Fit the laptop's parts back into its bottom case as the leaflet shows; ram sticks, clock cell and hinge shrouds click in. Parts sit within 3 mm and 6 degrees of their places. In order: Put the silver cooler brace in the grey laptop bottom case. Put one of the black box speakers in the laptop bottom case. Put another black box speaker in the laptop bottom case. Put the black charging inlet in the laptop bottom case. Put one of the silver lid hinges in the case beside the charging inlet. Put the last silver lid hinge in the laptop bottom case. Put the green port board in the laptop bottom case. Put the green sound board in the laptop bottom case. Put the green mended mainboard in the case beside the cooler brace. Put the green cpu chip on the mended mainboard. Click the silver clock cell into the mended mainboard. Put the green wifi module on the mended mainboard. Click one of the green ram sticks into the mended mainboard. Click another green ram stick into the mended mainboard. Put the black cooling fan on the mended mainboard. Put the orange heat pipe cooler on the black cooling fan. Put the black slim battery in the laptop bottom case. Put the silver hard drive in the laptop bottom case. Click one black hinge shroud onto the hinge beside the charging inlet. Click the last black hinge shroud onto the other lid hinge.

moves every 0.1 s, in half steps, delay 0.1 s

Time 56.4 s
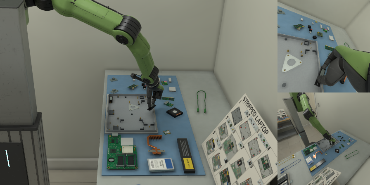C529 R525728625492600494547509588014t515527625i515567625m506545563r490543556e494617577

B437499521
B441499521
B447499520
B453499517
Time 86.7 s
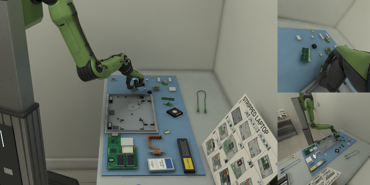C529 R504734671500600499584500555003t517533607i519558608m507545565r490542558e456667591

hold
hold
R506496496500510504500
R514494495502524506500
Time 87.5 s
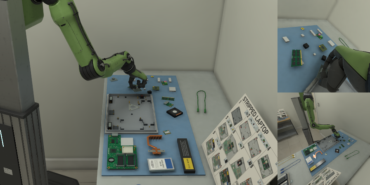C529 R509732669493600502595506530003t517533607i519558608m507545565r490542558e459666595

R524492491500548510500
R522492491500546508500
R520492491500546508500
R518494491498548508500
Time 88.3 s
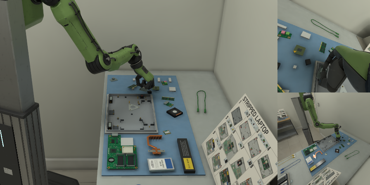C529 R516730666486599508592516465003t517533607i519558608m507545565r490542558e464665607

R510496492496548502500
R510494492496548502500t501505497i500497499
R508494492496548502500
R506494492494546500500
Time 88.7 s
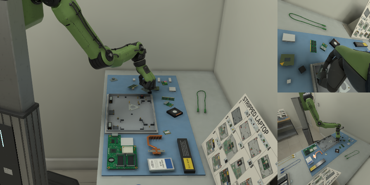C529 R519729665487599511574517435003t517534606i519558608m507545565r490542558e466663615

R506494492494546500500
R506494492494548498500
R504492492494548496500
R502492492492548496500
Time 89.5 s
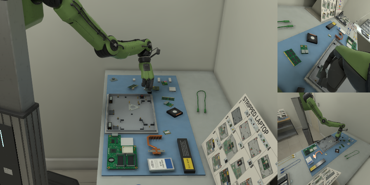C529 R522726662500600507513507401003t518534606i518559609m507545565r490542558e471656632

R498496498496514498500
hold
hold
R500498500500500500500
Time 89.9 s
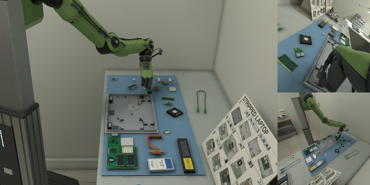C529 R521726661502600505504505400003t518534606i518558609m507545565r490542558e471655634

hold
R500504500
R500518500e500518500
R500532500e500536500
R500538502e500544498
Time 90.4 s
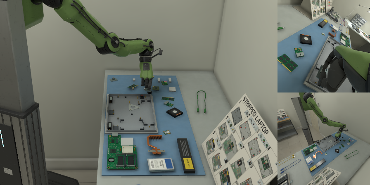C529 R521728661502600505504505400003t518533606i518558609m507545565r490542558e471658634

R502530502e500534500
R500516500
hold
hold
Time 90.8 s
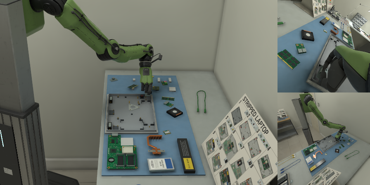C529 R522734662501600505504505400003t518533606i518558609m507545565r490542558e471663634

R498508498502496500500
R498514496502492498500
R498518496502494498500
R498518498502498500500
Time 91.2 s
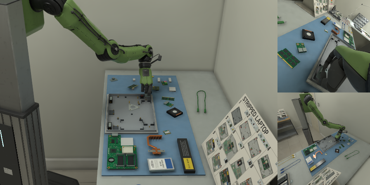C529 R521735661502600506507506400003t518533606i518558609m507545565r490542558e470664632

R500518502
R500514502502500500500
R500512500
R500510498
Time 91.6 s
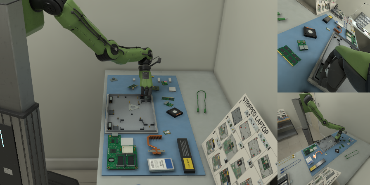C529 R521738661501600507507507401003t518533606i518558609m507545565r490542558e470663633

R500504500
hold
R500500502500500500500
hold
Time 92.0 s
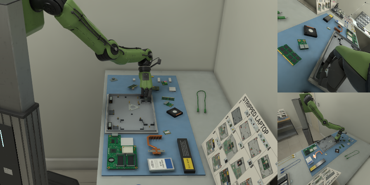C529 R521740661501600508507508401003t518533606i518558609m507545565r490542558e470663634

hold
Rt500503499i501497498
Rt500501499i500499499
Rt500499500i500501500
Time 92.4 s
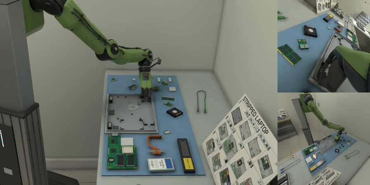C529 R521740661501600508507508401003t518533607i519558609m507545565r490542558e470663634

Rt500497500i499502500
Rt500496500i499504500
Rt500498500i499505500m500499503r500499503
Rm500499506r500499505
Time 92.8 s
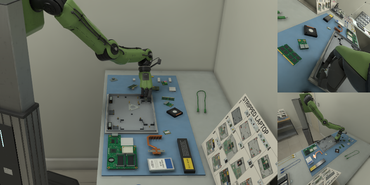C529 R521740661501600508507508401007t518531606i518560609m507545565r490542558e470663634

Rt500501500i500501499m500500506r500499506
Rm500500506r500499505
R498492500
R498484500498500498500r500500502
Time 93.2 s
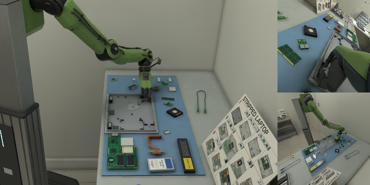C529 R521740661501600508507508401008t518531606i518563608m507544572r490540565e470663634

R498474498498498496500
R494468498498498496500
R488466499498498496500
R482470499498500496500
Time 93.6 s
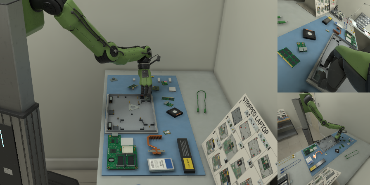C529 R521734661504600507508506401007t518531606i518563608m507544574r490541566e469666629

R486482499
hold
hold
hold
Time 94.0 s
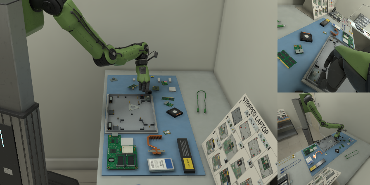C529 R518731661505600506508506401007t518531606i518563608m507544574r490541566e469667627

hold
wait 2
R500500502
hold
hold
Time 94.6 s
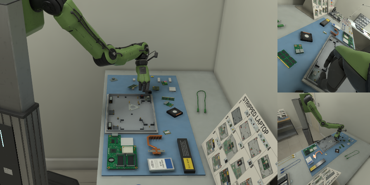C529 R519731661505600506508506401007t518531606i518563608m507544574r490541566e469667627

hold
R505502486500486500500t500499500i500501500
R511506471502472498500
R518508455502458498500
R521506447500446496500
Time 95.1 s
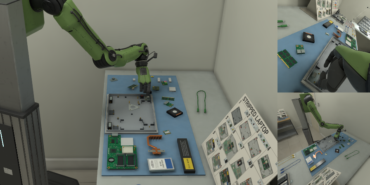C529 R520732657505600508521506403008t518530606i518564608m507544574r490541566e468669618

R519504443498440494500
R513504445498436494500
R507504448496436494500
R503504448494436494500
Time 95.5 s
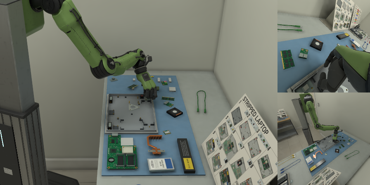C529 R524733645505600509562504422009t518530606i518564608m507544574r490541566e468669596

R498506452492436496500
R494510454490438498500
R490512457490440500500
R488512461490444500500
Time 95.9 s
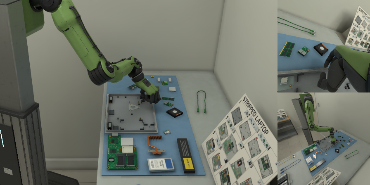C529 R524734636505600505588498453009t518530606i518564608m507544574r490541566e468665581

R489508469492456502500
R493506480492470502500
R496504490496484500500
hold
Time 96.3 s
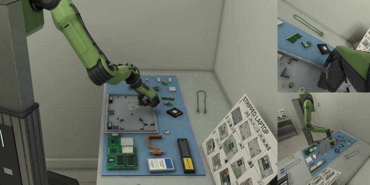C529 R522736629503600500599497484009t518530606i518564608m507544574r490541566e469658570

R498500500500500500500
hold
B500500502
B500500511
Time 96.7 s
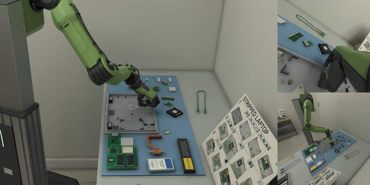C529 R522736629503600499599497487009t518530606i518564608m507544574r490541566e469658569

B500500524
R500500504 B500500532
B500500527
B500500515
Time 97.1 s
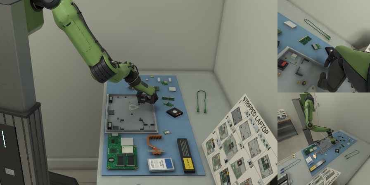C529 R520736639503600500600497493009t518530606i518564608m507544574r490541566e471658575

R500500496 B499500512
B498500521
R500500500 B498500536
B497500550
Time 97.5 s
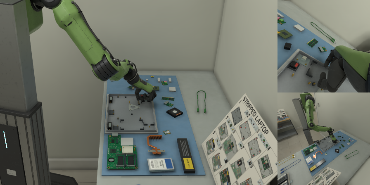C529 R517736648503600500600497500009t518530606i518564608m507544574r490541566e473658582

R498500506 B496500561
B496500568
B496500573
B495500577
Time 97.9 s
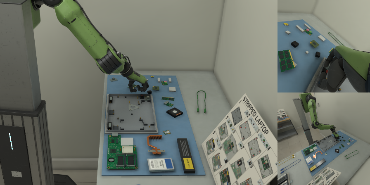C529 R508736670503600500599497517009t518530606i518564608m507544574r490541566e475658595

B495500577
B495500575
B496500569
B496500562
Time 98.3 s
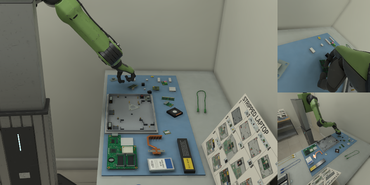C529 R488736698503600501592497540009t518530606i518564608m507544574r490541566e474658620

B497500552
B497500539
B498500526
R502500498 B499500512
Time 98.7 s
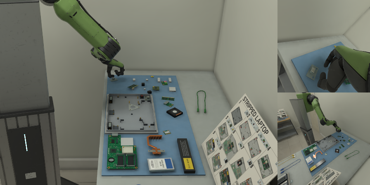C529 R476736709503600501586497551009t518530606i518564608m507544574r490541566e472658629

hold
R502500498
hold
hold
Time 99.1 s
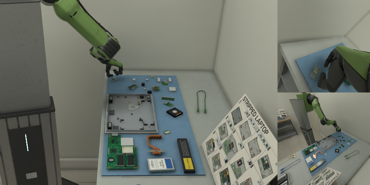C529 R475736710503600501586497552009t518530606i518564608m507544574r490541566e472658631

hold
R496504508
R491510514498500502500
R489516517498500504500
R491520514
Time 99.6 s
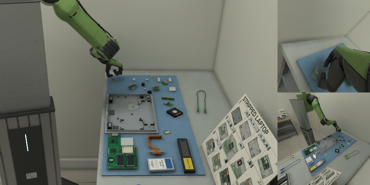C529 R474737712502600501586498552009t518530606i518564608m507544574r490541566e469661632

R494518508498500504500
R498514502
R500508500
hold
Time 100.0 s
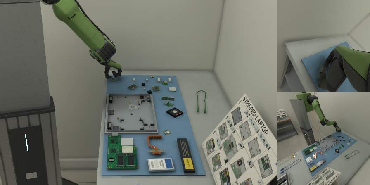C529 R473741713500600500586500552009t518530606i518564608m507544574r490541566e467663633

hold
hold
Rt500505500i501495500
hold
Ri501495500
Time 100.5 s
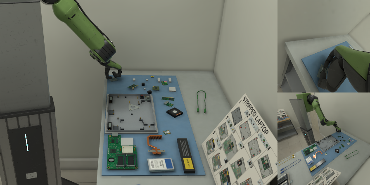C529 R473741713500600500586500552005t518532606i518562608m507544574r490541566e467663633

Ri500498500
Rt499500500i500501500
Rt500499499i500498499
Rt500501498i500495498m500500497r500500497
hold
Rt500502499m500500497r500500497
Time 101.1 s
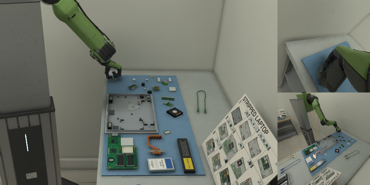C529 R473741713500600500586500552001t517534605i518558607m507544572r490541564e467663633

Rt501503499i501497499m500500497r500500497
R500498500t500502500i500498500m500500497r500500497
R500492500t500502500i500498500m500500497r500500497
R500484500502500498500i500498500m500500497r500501497
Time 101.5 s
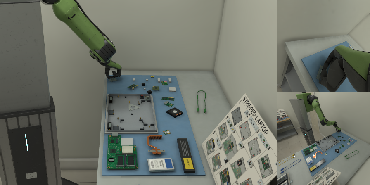C529 R473741713500600500586500552000t518537605i519554606m507544568r490541560e467662633

R500478498t500502500i500498500m500500497
R500472498500500496500t500503502i500498502m499500508r500499507
R500468500500500496500
R498476502500500496500t500503501i500499501
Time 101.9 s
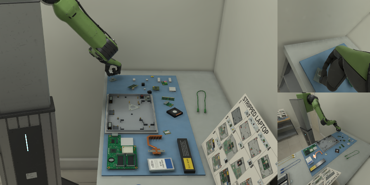C529 R473735713503600501586497552000t518539607i519552608m506543572r490540564e470660633

R498488500t500501499i500498499
Rt500503498i501495497m500500499r500501499
R500500500t500502498i501496498m500500497r500500497
Rm500500497r500500497
R500498500t500501499i500499499
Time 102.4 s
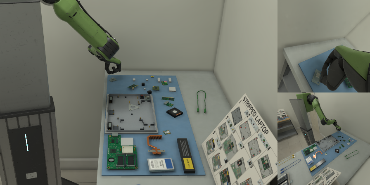C529 R473733713504600501586496552000t517540606i519551608m506543572r490540564e470659633

R500492498t500497501i499505500m500500501r500500501
R504486492502500498500t500492501i498511500m500500502r500500503
R507484486502500498500t500491500i498512500m500500502
R507488486502500498500i499508500m500500502
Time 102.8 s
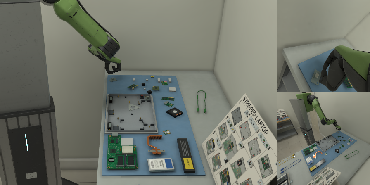C529 R474732712505600502586495551001t517535607i518558608m506543573r490540565e473657632

R504494492
hold
hold
R494508506498498502500
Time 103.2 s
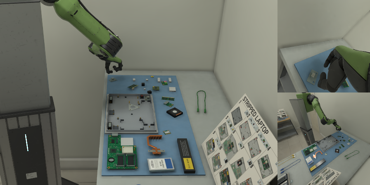C529 R475730711506600502586494551008t517530606i518564608m506543574r490540566e474656631

R488516509498494504500
R488526509498494504500
R492532508498494506500
R494534504
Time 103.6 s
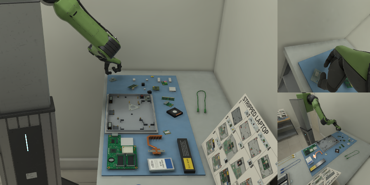C529 R473734712504600501584496554008t517530606i518564608m506543574r490540566e471658632

R498530502498498504500
R500524500
R500518500500500502500
hold
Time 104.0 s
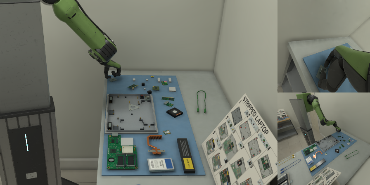C529 R472740713500600499583500556008t517530606i518564608m506543574r490540566e468662632

R500502500
hold
hold
Rt500505500i500495500
hold
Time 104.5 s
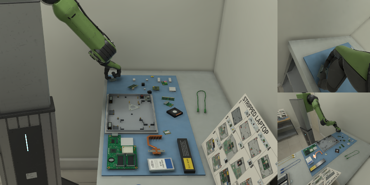C529 R472741713500600500583500556007t517531606i518563608m506543574r490540566e467662632

Ri500495500
Ri501495500
Rt500497500i500499499
Rt501499499i501497498m500500499r500500499
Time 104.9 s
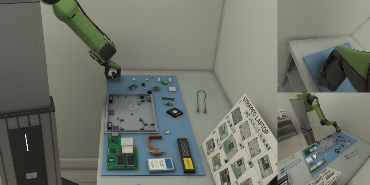C529 R472741713500600500583500556002t517534606i518559609m506543574r490540566e467662632

Rt501501498i501497497m500500497r500500497
Rt501503498i501496498m500500497
Rt500503499i500497499m500500497r500500497
Rm500500497r500500497
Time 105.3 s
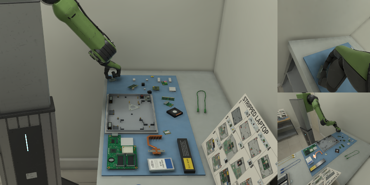C529 R472741713500600500583500556000t518535605i519556606m506543571r490540563e467662632

R500498500t500502500i500498500m500500497r500500497
R500492500i500498500m500500497r500500497
R500490500t500502500i500498500m500500497r500501498
Rt500502500i500498500m500500497r500501498
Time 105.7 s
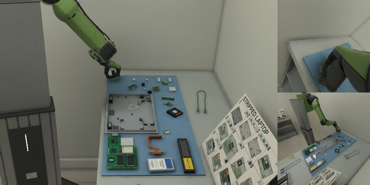C529 R472740713500600500583500555000t518537605i519553606m506543567r490540559e468662632

R498498502500500500500t499503502i500498502m500500507r500500507
Rt499503502
R500500500t500498501i500503501
R500494498t500491500i498512500
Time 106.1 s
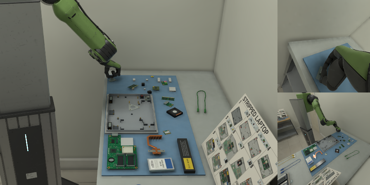C529 R472740713500600500583500555000t517539607i519553608m506543573r490540565e468662632

R500488498500500498500
R500478500500500496500
R500468498502500496500i500502500
R504466492504500496500
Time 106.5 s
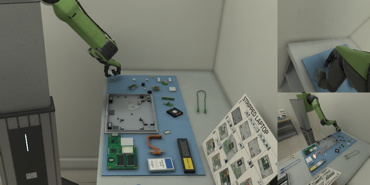C529 R472735713502600501583498555008t517530606i518564608m506543574r490540566e470659632

R509468484504500496500
R507478486502500496500
hold
hold
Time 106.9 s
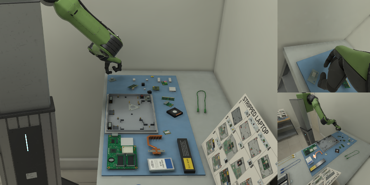C529 R474731710505600503583495555008t517530606i518564608m506543574r490540566e475655630

R498492500494502496500
R498484500487502489500
R496476500479500485500
R496474498473500485500
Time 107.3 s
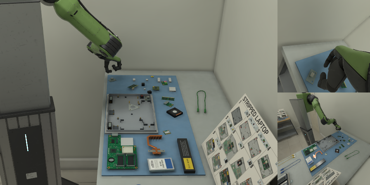C529 R474729710510599496583494555008t517530606i518564608m506543574r490540566e474656632

R498474498475500487500
R500478498479500489500
hold
R500496498
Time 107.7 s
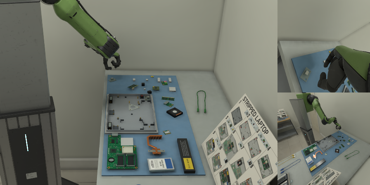C529 R474724709519596480583495556008t517530606i518564608m506543574r490540566e470659637

hold
hold
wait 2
R500504500
R500518500e500518500
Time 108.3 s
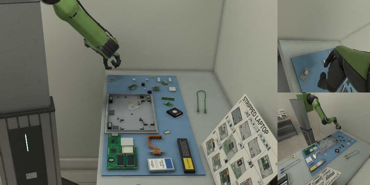C529 R474724709519596480583495556008t517530606i518564608m506543574r490540566e470659637

R498536500e500536500
R498546500e500548500
R498548500e498548500
R500540500e500542500
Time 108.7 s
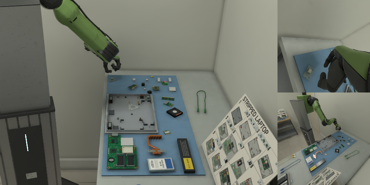C529 R474731709519596480583496556008t517530606i518564608m506543574r490540566e470668637

R500526500e500528500
hold
hold
hold
